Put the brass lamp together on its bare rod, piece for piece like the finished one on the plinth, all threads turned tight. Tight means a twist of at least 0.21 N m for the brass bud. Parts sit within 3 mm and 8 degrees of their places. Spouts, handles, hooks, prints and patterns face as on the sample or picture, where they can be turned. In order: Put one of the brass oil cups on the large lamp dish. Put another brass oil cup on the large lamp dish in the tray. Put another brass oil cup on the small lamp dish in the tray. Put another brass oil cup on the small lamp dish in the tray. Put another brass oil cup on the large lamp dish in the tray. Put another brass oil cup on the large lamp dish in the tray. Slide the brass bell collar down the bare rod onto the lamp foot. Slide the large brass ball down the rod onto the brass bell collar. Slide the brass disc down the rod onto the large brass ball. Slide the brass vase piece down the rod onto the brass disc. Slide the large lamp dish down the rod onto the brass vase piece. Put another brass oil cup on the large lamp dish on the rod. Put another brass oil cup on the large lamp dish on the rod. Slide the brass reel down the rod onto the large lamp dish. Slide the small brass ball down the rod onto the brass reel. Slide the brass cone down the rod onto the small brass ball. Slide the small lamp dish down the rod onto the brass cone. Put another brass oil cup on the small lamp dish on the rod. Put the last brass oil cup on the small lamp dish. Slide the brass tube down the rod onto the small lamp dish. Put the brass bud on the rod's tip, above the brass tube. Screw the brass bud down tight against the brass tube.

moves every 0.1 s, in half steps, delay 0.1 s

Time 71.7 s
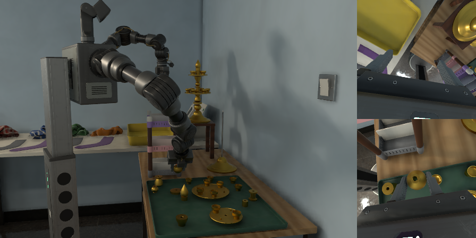C509 R498610600490577563599499517045e483515514 L472524757500600500551500414110e411442760

R573438563
R574440566502502501500
R572440567502504501500
R570436567
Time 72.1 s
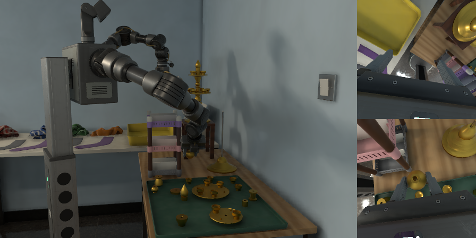C509 R513597613490576564599500515045e490514520 L472524757500600500551500414110e410442760

R566432565501504498500
R564430567501506498500
R558428563500506500500
R557422563500506500500
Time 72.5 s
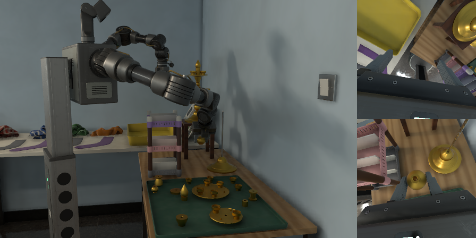C509 R527583627493576564599500511045e498514530 L472524757500600500551500414110e410442760

R555420562500506500500
R555418562500508500500e537472557
R553418560500510500500e537466559
R556416558500510500500
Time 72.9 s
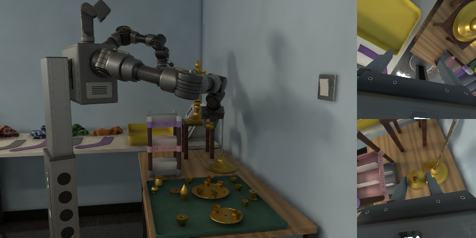C509 R539566640496576564600500506045e507510543 L472524757500600500551500414110e410442760

R554416556500510500500
R555416554501512498500
R552426551501512498500
R546442543500510500500
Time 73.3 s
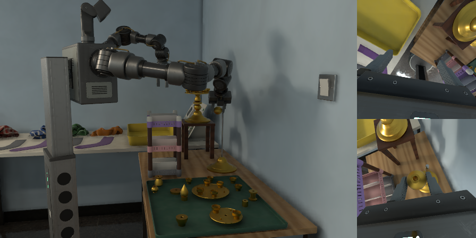C509 R551548652501576565600500498045e514502556 L472524757500600500551500414110e411442760

R533472531500508500500
R522498519
R508508507
R502502501500502500500
